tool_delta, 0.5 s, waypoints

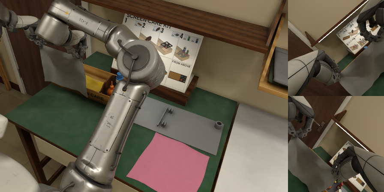R -220 510 814, 10 97 21, 26 -23 94, 0, tips 18 47 132, 25 62 134, 7 60 134, -11 46 60. L -394 509 892, 10 97 21, -54 23 -81, 0, tips 18 -46 133, 26 -60 135, 6 -58 134, -11 -46 60. Base. Camera 800, 6 65 76, 100 -9 0

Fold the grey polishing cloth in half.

R510504499499500500501t500508497i499496498m500496498r500500501 L489500499501500499501t501490497i498507498m500503498r500500501 B500500500
